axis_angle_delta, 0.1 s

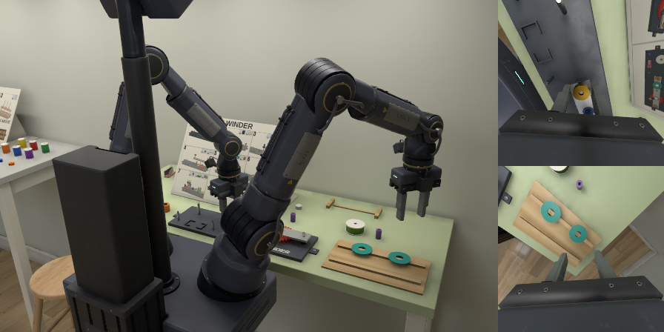R 356 -491 153, 0 0 -100, 71 -70 0, 50. L 316 13 50, 0 0 -100, 93 -36 0, 38. Base. Camera -662 -608 663, 81 46 -37, 48 -87 -2

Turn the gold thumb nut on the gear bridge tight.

right position: 0.0 0.0 0.0
left position: 0.0 0.0 0.1; rotation: 0.00 0.00 1.00 16.0; gripper: 0.0
base: 0.0 0.0 0.0
